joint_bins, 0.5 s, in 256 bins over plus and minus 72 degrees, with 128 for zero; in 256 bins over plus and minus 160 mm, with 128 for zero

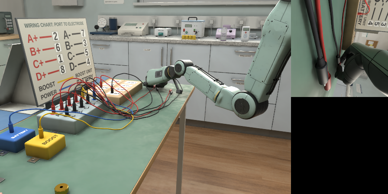R joints 34 8 101 5 -44 -71, 615 -372 727, 27 -79 -55, 95 30 5, 0, tips 22 43 128, 24 70 131, 8 52 89, -13 48 80. Torso joints 463. Base. Camera 235 881 1084, 31 -90 -30, -94 -33 1

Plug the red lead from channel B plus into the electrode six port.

128 128 128 128 128 128 1 129 137 123 129 120 123 128 127 123 128 128 124 128 128 128 128
